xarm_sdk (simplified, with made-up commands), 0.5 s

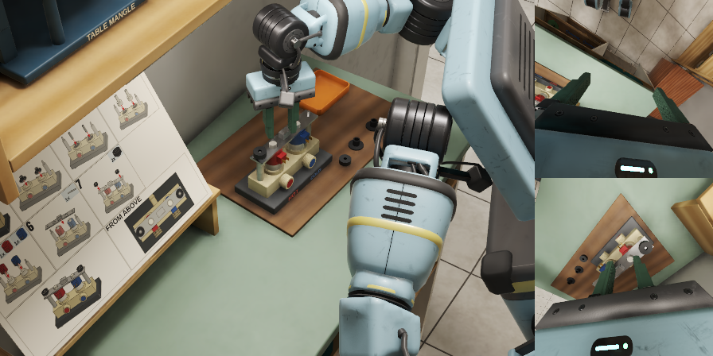R 578 -178 171, -1 0 -100, 83 56 -1, 32. L 331 156 300, 0 0 -100, 0 100 0, 110. Base. Camera 320 846 1110, 19 -68 -71, -97 -26 -1
right.set_servo_cartesian([577.6, -178.0, 171.4, -179.7, -0.5, 124.4])
right.set_gripper_position(251)
left.set_servo_cartesian([331.1, 155.5, 300.4, 180.0, 0.0, 180.0])
left.set_gripper_position(850)
base.move(0.0, 0.0, 0.0)

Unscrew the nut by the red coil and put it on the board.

right.set_servo_cartesian([610.2, -146.1, 150.7, -180.2, -0.1, 116.2])
left.set_servo_cartesian([331.0, 155.4, 300.6, 180.0, 0.0, 180.0])
base.move(-0.1, -0.2, 0.0)
